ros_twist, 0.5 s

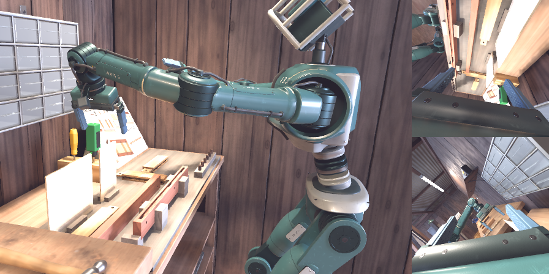R 556 -17 1201, 41 89 19, 78 -23 -58, 110. L 605 250 1060, 1 -42 -91, 100 0 1, 110. Base. Camera 145 1108 1279, 19 -95 -24, -98 -20 5

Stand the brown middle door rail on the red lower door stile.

right_twist: {linear: {x: 0.294, y: -0.167, z: -0.077}, angular: {x: 0.14, y: 0.94, z: -1.10}}
right_gripper: {position: 0.110}
left_twist: {linear: {x: 0.000, y: 0.000, z: 0.000}, angular: {x: 0.00, y: 0.00, z: 0.00}}
left_gripper: {position: 0.110}
cmd_vel: {linear: {x: 0.000, y: 0.000}, angular: {z: 0.000}}
